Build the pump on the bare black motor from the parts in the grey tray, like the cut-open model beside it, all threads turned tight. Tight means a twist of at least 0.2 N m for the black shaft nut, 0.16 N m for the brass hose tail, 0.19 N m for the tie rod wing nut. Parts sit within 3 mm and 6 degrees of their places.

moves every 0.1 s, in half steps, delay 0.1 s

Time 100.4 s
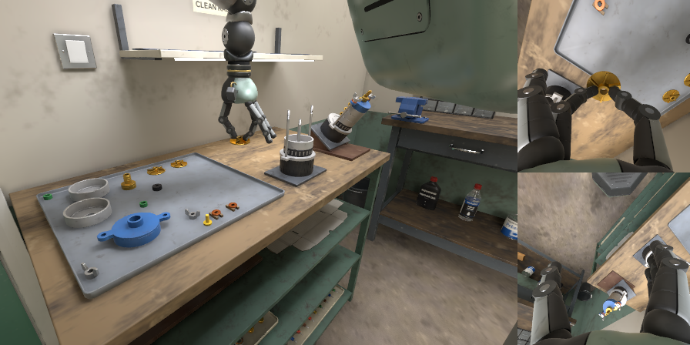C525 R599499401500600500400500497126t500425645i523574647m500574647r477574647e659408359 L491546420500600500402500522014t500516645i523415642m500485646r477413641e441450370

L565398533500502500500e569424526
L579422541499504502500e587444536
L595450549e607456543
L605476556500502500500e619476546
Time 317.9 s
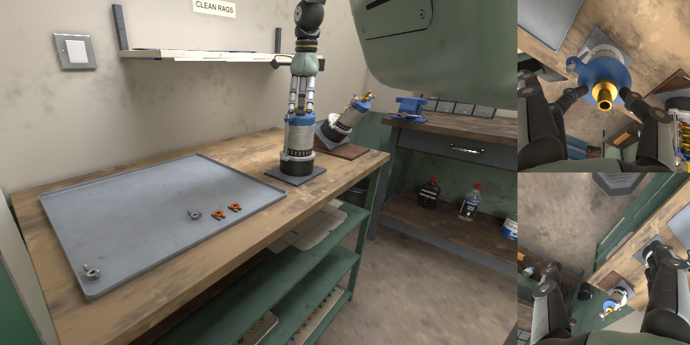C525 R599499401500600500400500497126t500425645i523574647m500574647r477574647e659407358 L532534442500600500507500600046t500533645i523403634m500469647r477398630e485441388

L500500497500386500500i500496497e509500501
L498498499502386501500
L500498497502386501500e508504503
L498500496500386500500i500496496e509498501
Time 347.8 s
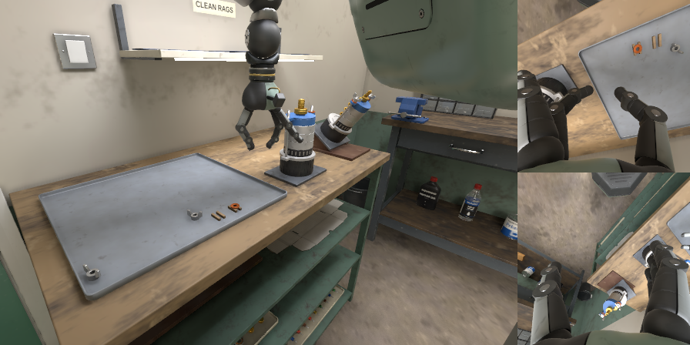C525 R599499401500600500400500497126t500425645i523574647m500574647r477574647e659407358 L501553402500600501409500459031t500525645i523402633m500477646r477398629e445446373

L441574424500452500500
L449574430500456500500
L466566454500470500500
L484556477500486500500
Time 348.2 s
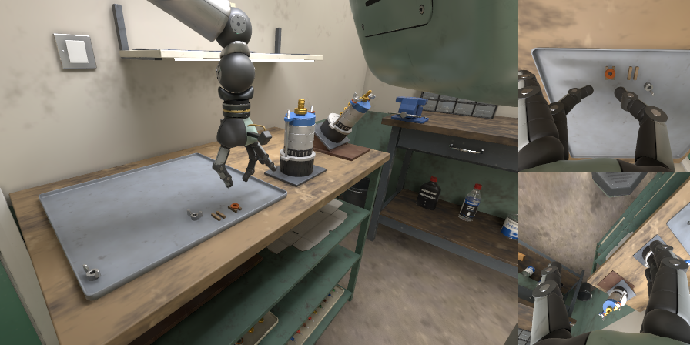C525 R599499401500600500400500497126t500425645i523574647m500574647r477574647e659407359 L489569387500600500428500430031t500525645i523402633m500477646r477398629e432458363

L496532492
hold
L503498500500500500500
hold
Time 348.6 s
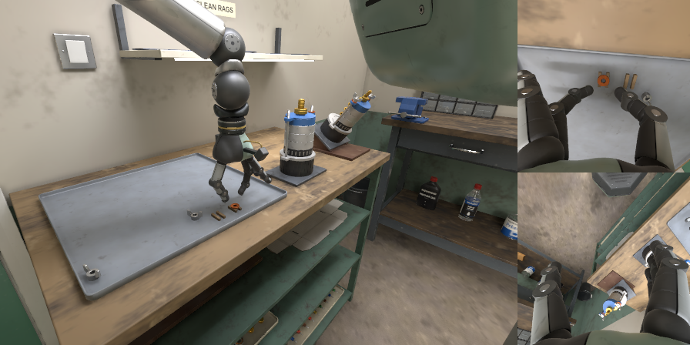C525 R599499401500600500400500497126t500425645i523574647m500574647r477574647e659407359 L487576386500600500431500428031t500525645i523402633m500477646r477398629e431463361

L500500497
L502516497
L503532495e508530506
L502536497e507532505
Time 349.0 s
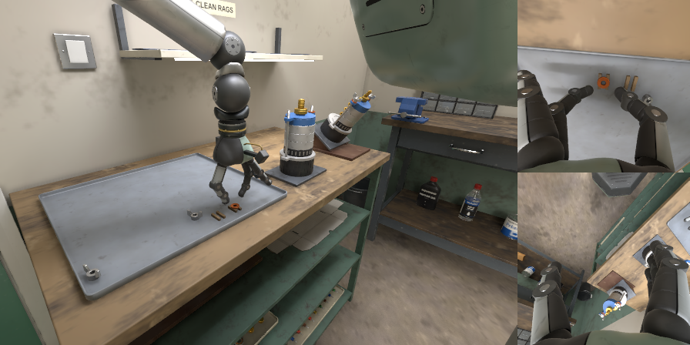C525 R599499401500600500400500497126t500425645i523574647m500574647r477574647e659407359 L488578385500600500431500428031t500525645i523402633m500477646r477398629e431464362

L501528498e507522505
L501514498e507510505
Le500504500
hold
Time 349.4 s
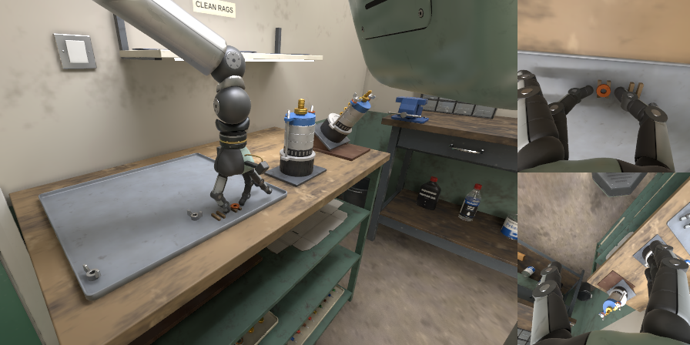C525 R599499401500600500400500497126t500425645i523574647m500574647r477574647e659407358 L488583385500600500431500428031t500525645i523402633m500477646r477398629e432468362

Lm500499501
Lm500500501
Lt500496500m500504500
Lt500492500m500507500
Lt500489500m500510500
L500498497t500498499m500504499r500501501
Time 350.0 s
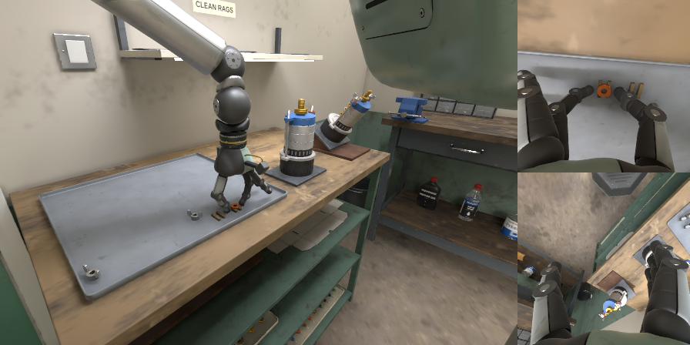C525 R599499401500600500400500497126t500425645i523574647m500574647r477574647e659407358 L488583385500600500431500428028t500523645i523402633m500478646r477398629e432469362

Lt500496498i500499499m500510497r500504504
Li500502502r500506505
Lt500496499i500504503m500506499r500506505
L501498498t500497500m500503500r500506505
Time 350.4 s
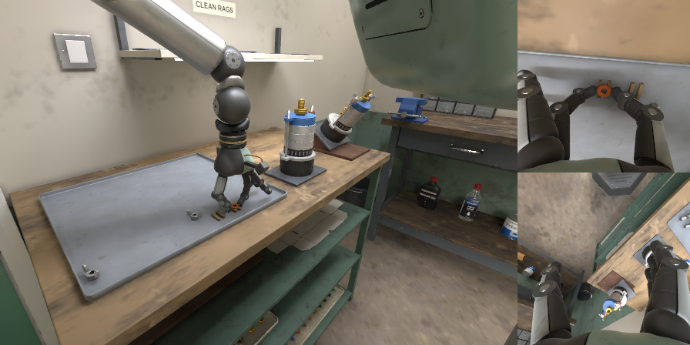C525 R599499401500600500400500497126t500425645i523574647m500574647r477574647e659407358 L488583385500600500431500428018t500519644i523403634m500483646r477400632e432469362

Li500501500r500506504
Li500501501r500504503
L503498500i500502502r500501501
L504498501i500503502r500502501
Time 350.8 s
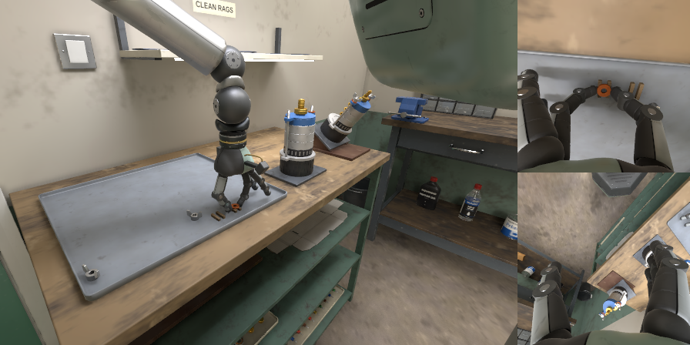C525 R599499401500600500400500497126t500425645i523574647m500574647r477574647e659407358 L488583385500600500431500428019t500519645i523406636m500483646r477408637e432468362

Li500499499r500501500
Lr500499499
Li500500499r500501500
hold
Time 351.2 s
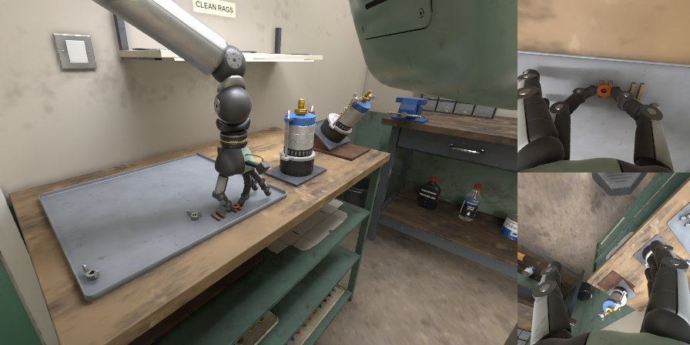C525 R599499401500600500400500497126t500425645i523574647m500574647r477574647e659407358 L488583386500600500431500428019t500519645i523406636m500483647r477408638e432469362

Li500503502r500502501
hold
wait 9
L501494498
L501490498
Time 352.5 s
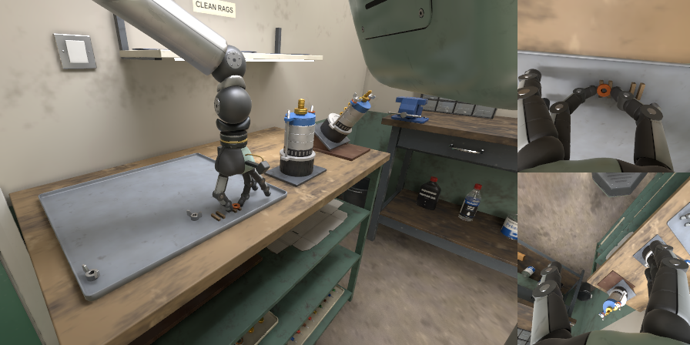C525 R599499401500600500400500497126t500425645i523574647m500574647r477574647e659407358 L488583386500600500431500428019t500519645i523409638m500483647r477410638e432469363

L501484498
L501480498t500497499m500505498
L500472497
L501460498499502502500
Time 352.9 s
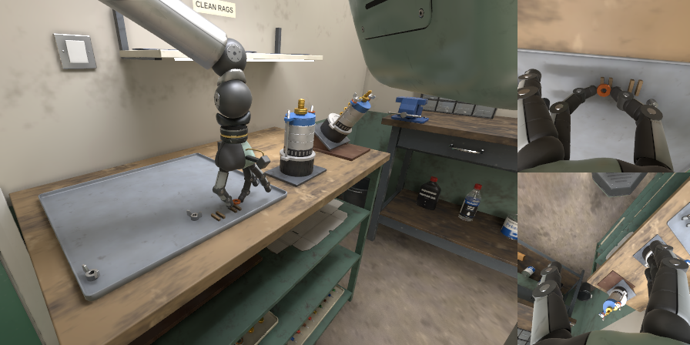C525 R599499401500600500400500497126t500425645i523574647m500574647r477574647e659407358 L488579386500600500431500428018t500519645i523409638m500483647r477410638e431467362

L509434509500512500500
L517410521500524500500
L526402533500540500500e521442519
L537400545500556500500e531434529
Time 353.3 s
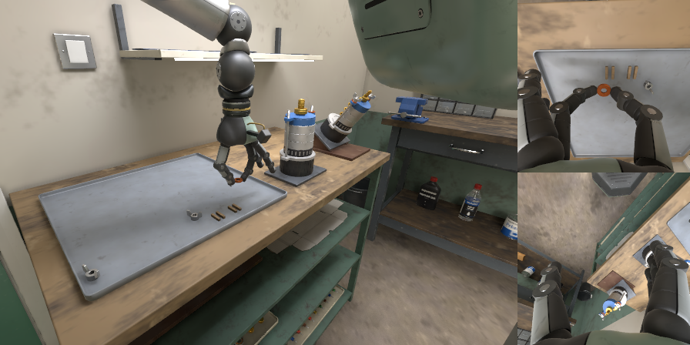C525 R599499401500600500400500497126t500425645i523574647m500574647r477574647e659407358 L491564389500600500422501437018t500519645i523409638m500483646r477410638e431460361

L541400553499562502500t500496499i500501500
L543400554499562502500i500502501m500506498r500502501e546428532
L539404552498562499500t500495498i500503502m500507498r500503502e547422523
L539402552500562500500t500494498i500504503m500508498r500504503e550428520
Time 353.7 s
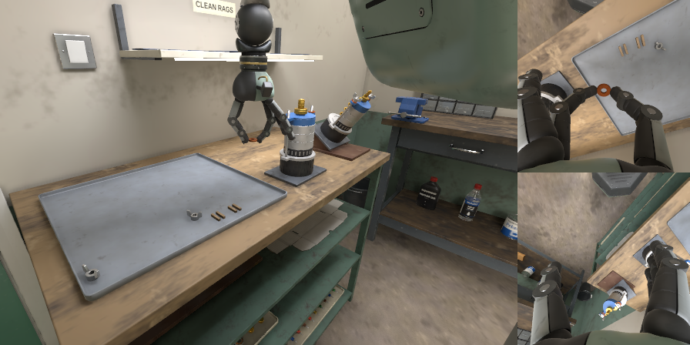C525 R599499401500600500400500497126t500425645i523574647m500574647r477574647e659407359 L499542400500600500402500479018t500519645i523410639m500483646r477410638e438446367

L543410557500562500500i500505503r500504503e566422521
L550422564500560500500i500505503r500505503e576426524
L560442578500558500500e588450535
L564470586500552500500
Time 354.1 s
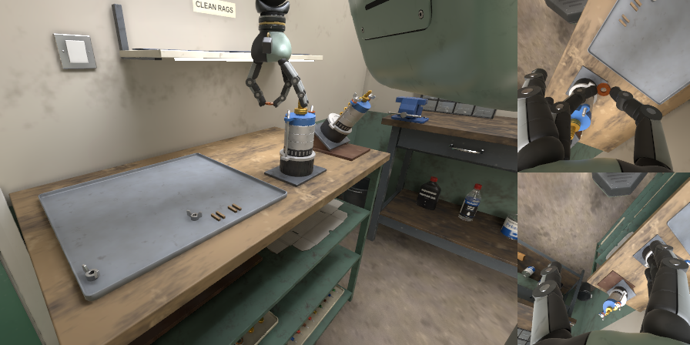C525 R599499401500600500400500497126t500425645i523574647m500574647r477574647e659407358 L510524414500600500403500526017t500518644i523415642m500483647r477415642e452428371

L563500585500546500500
L554522572500536500500
L530540541501520498500
L509548511503508500500i500501500r500502501
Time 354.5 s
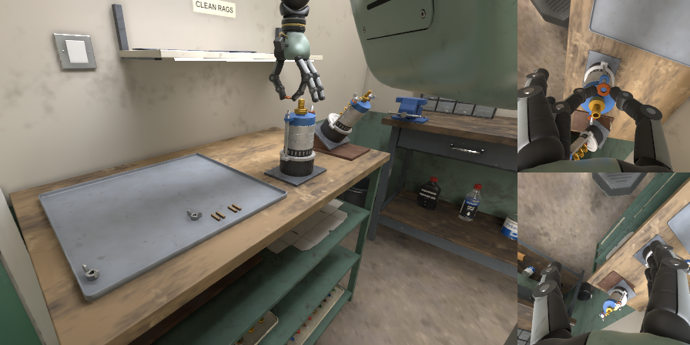C525 R599499402500600500400500497126t500425645i523574647m500574647r477574647e659407358 L523525431500600499416500554017t500518644i523416643m500483647r477416642e471427380

L498530496
L496508495t500497499i500499499m500505498r500499500
Lt500498499i500496498m500504498r500496498
Li500494497r500494497
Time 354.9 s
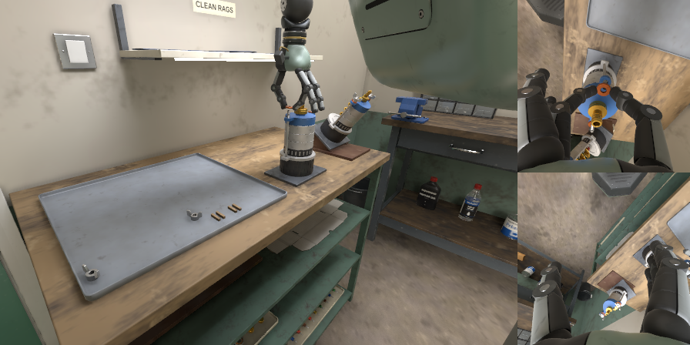C525 R599499401500600500400500497126t500425645i523574647m500574647r477574647e659407358 L523530432500600500417500555017t500518644i523417642m500483647r477417643e473431383

Lr500495497
L499500502i500496498r500496497
L498502503
L497504500
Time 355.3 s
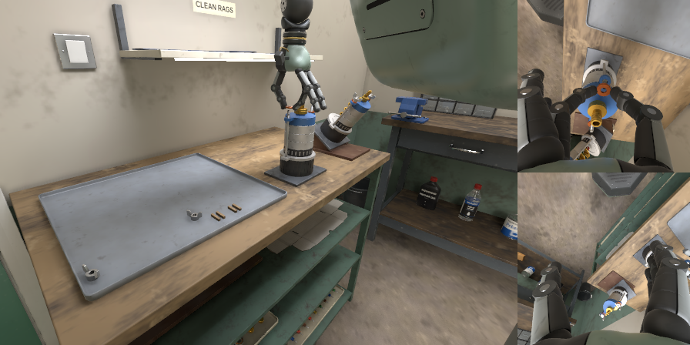C525 R599499401500600500400500497126t500425645i523574647m500574647r477574647e659407358 L523531432500600500417500555018t500518644i523411639m500483646r477411639e473431383

L500506497
L500508497i500499499r500499499
L500508497
L500508497
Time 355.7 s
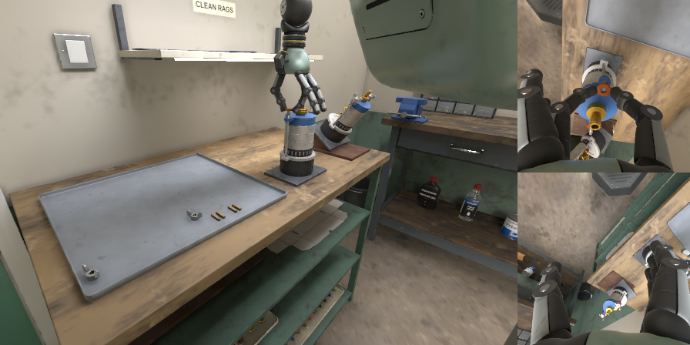C525 R599499401500600500400500497126t500425645i523574647m500574647r477574647e659407358 L523533432500600500417500555018t500519644i523410639m500483646r477410638e474432383

L500508497
L500508497
L500508497
L498508496
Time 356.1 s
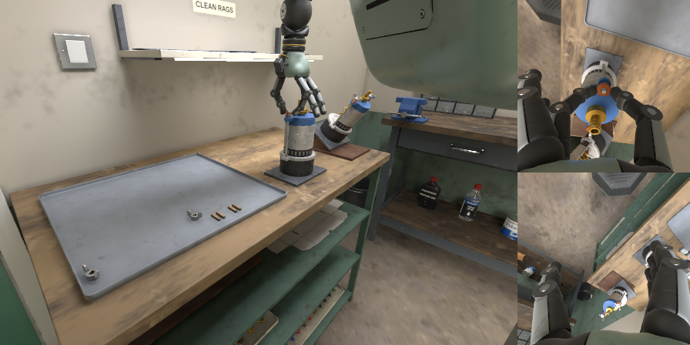C525 R599499401500600500400500497126t500425645i523574647m500574647r477574647e659407358 L523535433500600500417500555018t500519644i523409638m500483646r477410638e474434384

L498508496
L500508497
L500506497
L500502497
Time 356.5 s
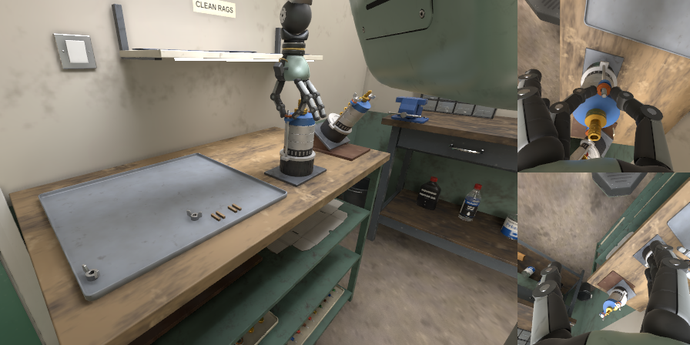C525 R599499401500600500400500497126t500425645i523574647m500574647r477574647e659407358 L523537432500600500417500555018t500519644i523409638m500483646r477410638e474435384

L500500497
hold
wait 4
L497498498
hold
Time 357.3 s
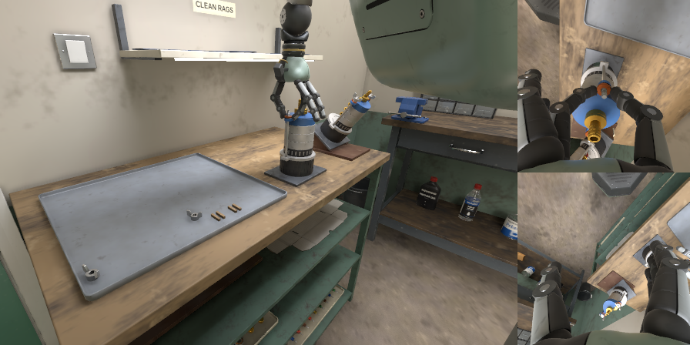C525 R599499401500600500400500497126t500425645i523574647m500574647r477574647e659407358 L523537432500600500417500555018t500519644i523409638m500483646r477410638e474435384

hold
hold
L500498497500498500500t500498500m500502500
L500498497500496500500t500501500m500501500
L500498497500494500500m500499500
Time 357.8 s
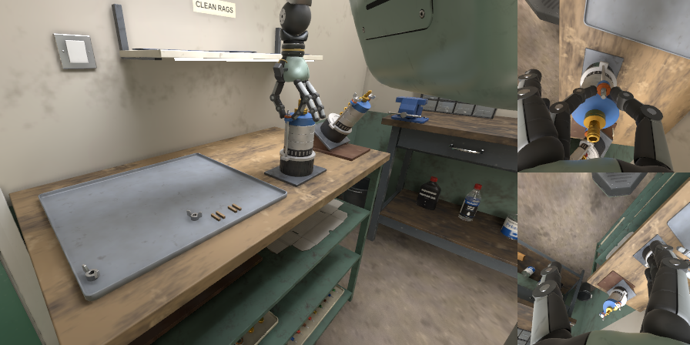C525 R599499401500600500400500497126t500425645i523574647m500574647r477574647e659407358 L523537432500600500416500554018t500519645i523409638m500483646r477410638e474435384

L500498497500494500500t500501500
L500498497500498500500t500501500m500499500
L500498497500504500500t500502500m500498500
L500494497500506500500t500503500m500497500
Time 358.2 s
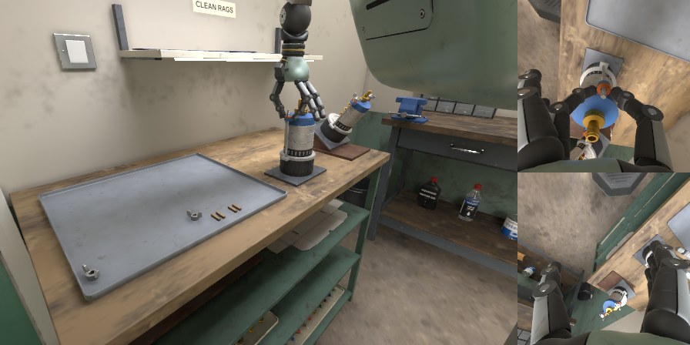C525 R599499401500600500400500497126t500425645i523574647m500574647r477574647e659407358 L523537432500600500415500552021t500520645i523409638m500482646r477410638e473436384

L500488497500506500500t500503500i500496497m500497500r500496498
L500474497i500492494m500497500r500493495
L498458496t500502500i500491493r500492495
L488434486500494500500i500492494r500492494
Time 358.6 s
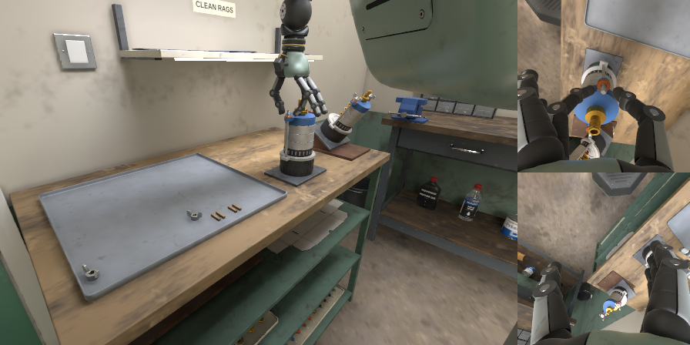C525 R599499401500600500400500497126t500425645i523574647m500574647r477574647e659407358 L523533432500600500417500555027t500523645i523405635m500479647r477405635e474434384

L473422472500486500500i500495496r500494495
L448446445500470500500
L425486418500456500500i500499499r500498498
L414518410500446500500i500499499
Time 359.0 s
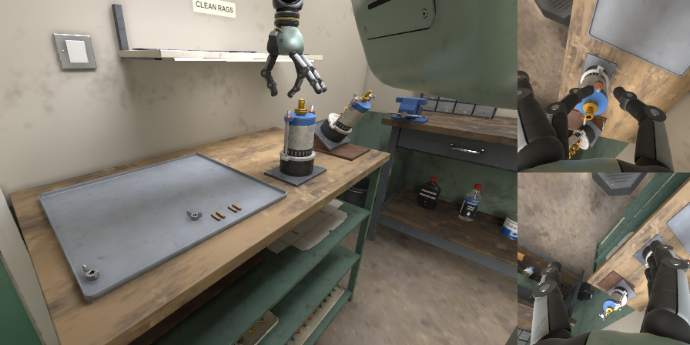C525 R600499401500600500400500497126t500425645i523574647m500574647r477574647e659407358 L515521424500600500409500541028t500524645i523399630m500478647r477399630e465427378

L416536414500440500500e408524450
L424556420500436500500
L434568427500434500500
L436578428497432500500
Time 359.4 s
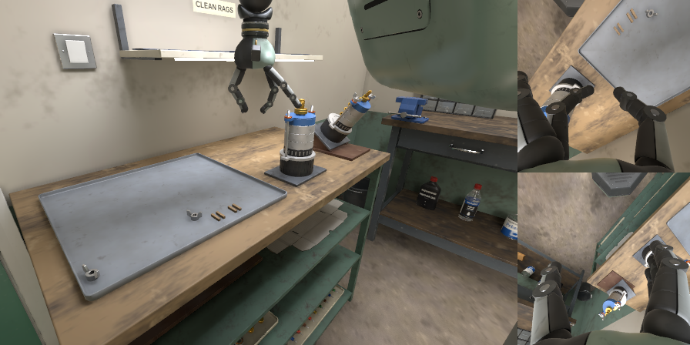C525 R599499401500600500400500497126t500425645i523574647m500574647r477574647e659407358 L497531406500600501400500496029t500524645i523398629m500478647r477398629e443433367

L436580431499430502500
L436578431500432500500
L437578429500432500500e447550443
L437578429500432500500e452550440
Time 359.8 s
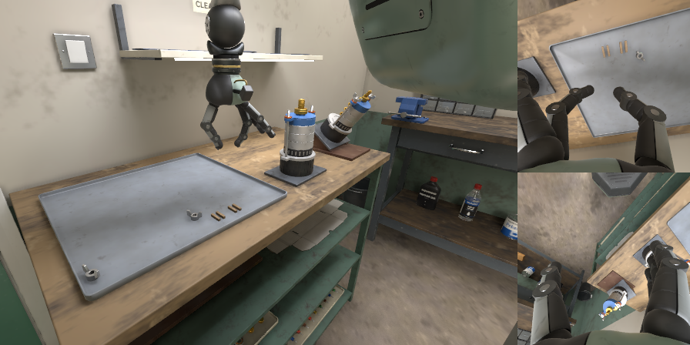C525 R599499401500600500400500497126t500425645i523574647m500574647r477574647e659407358 L483549392500600500416500446029t500524645i523398629m500478647r477398629e428446356

L439578430500432500500e454560434
L444574437500438500500e461564434
Re498500503 L450574446502446501500e470560438
L466564464502466501500e485540462
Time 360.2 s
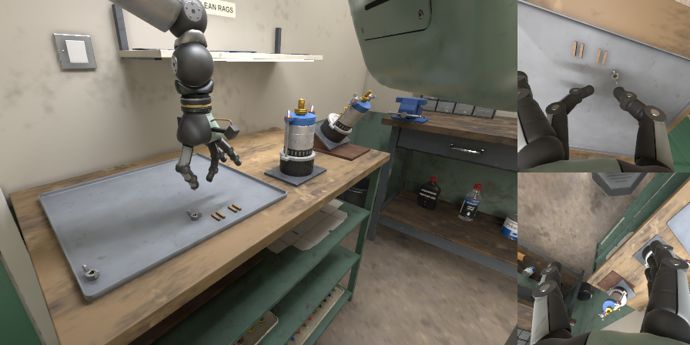C525 R599499401500600500400500497126t500425645i523574647m500574647r477574647e659407358 L469566378500600500451500413029t500524645i523398629m500478647r477398629e418458341

L487550484500486500500e499524494
L499528494500496500500
hold
hold
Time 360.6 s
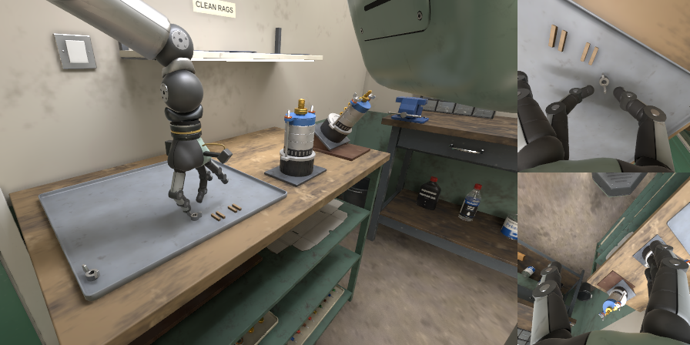C525 R599499401500600500400500497126t500425645i523574647m500574647r477574647e659407358 L466575375500600500461500408029t500524645i523398629m500478647r477398629e416465337

hold
hold
hold
hold
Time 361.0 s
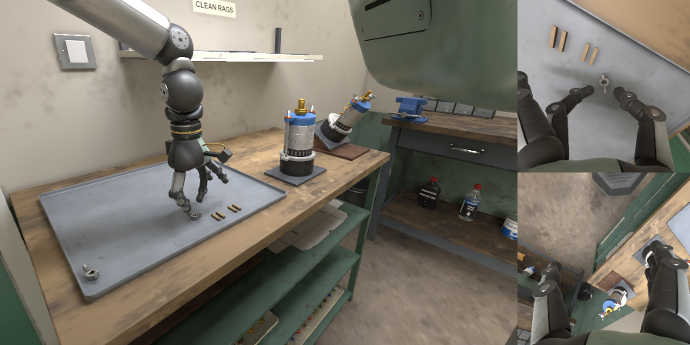C525 R599499401500600500400500497126t500425645i523574647m500574647r477574647e659407358 L466575375500600500461500408029t500524645i523398629m500478647r477398629e416465337

L504498501
hold
hold
hold
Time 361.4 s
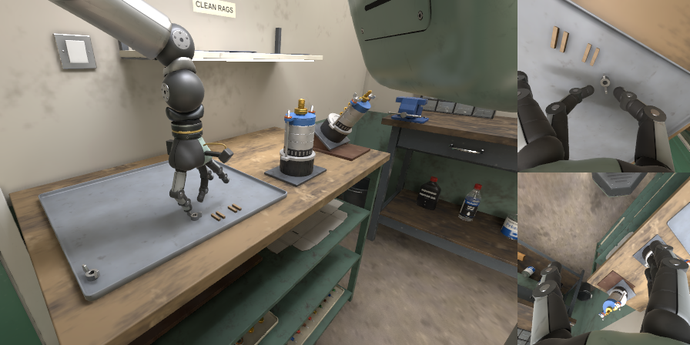C525 R599499401500600500400500497126t500425645i523574647m500574647r477574647e659407358 L466575375500600500461500408029t500524645i523398629m500478647r477398629e416465337

L500518497
L498536496
L501538496e506520512
L501528498e507524507
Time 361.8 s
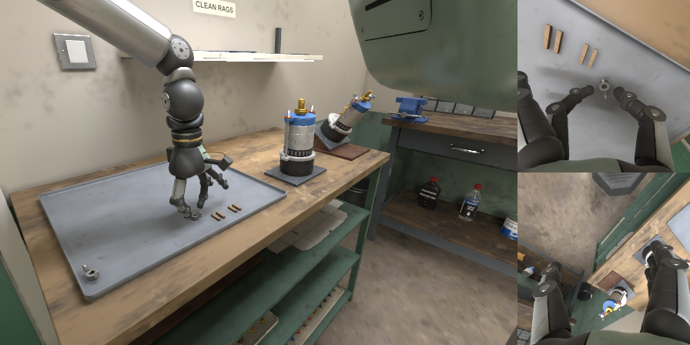C525 R599499401500600500400500497126t500425645i523574647m500574647r477574647e659407358 L466580375500600500461500408029t500524645i523398629m500478647r477398629e416466338

L501514498
hold
hold
hold
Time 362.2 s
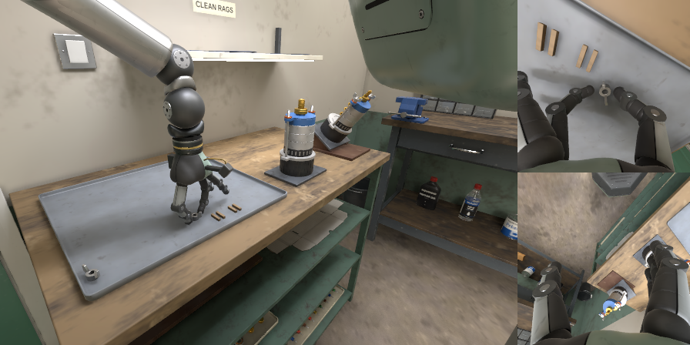C525 R599499401500600500400500497126t500425645i523574647m500574647r477574647e659407358 L466583375500600500461500408028t500524645i523398629m500478646r477398629e417469338

Lt500499500m500501500
Lt500495500m500504500
Lt500492500m500508500
Lt500489500m500511500
L501500496t500498499m500504499
Lt500495498i500504504m500511496r500504503
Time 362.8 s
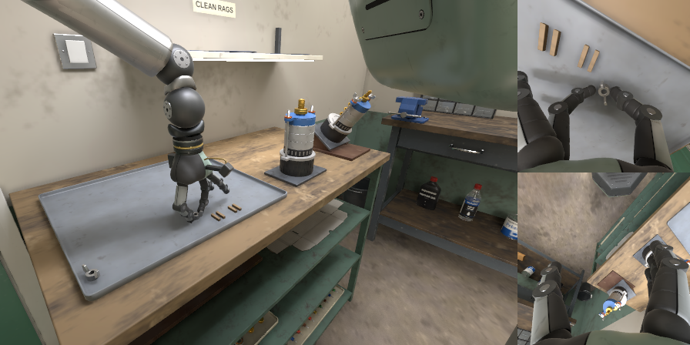C525 R599499401500600500400500497126t500425645i523574647m500574647r477574647e659407358 L466583375500600501461501408017t500517645i523398629m500482647r477398629e417469338

Lt500494498i500506505m500511496r500506505
Li500506505r500506505
Li500506505r500506505
Li500506505r500506505
